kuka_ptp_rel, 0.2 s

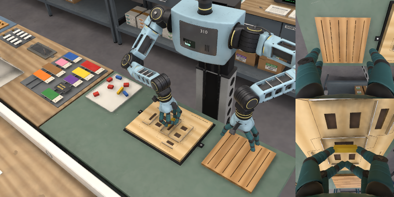R joints 46 17 -62 103 -126 93 76, 408 34 63, 2 25 -97, -99 11 0, 47, tips 19 -30 130, 19 33 131, -19 6 124, -19 -5 124. L joints 107 80 -109 114 -88 87 -61, 414 357 152, 0 -1 -100, -8 -100 1, 112, tips 18 66 131, 19 -66 131, -19 -66 131, -19 66 131. Torso joints 770. Base. Camera 1202 594 1124, -55 -48 -68, -58 81 -10

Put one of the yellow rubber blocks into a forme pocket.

R: PTP_REL {A1 0.02, A2 -0.05, A3 -0.07, A4 -0.25, A5 0.13, A6 -0.20, A7 -0.57}
R: GRIP(32.5)
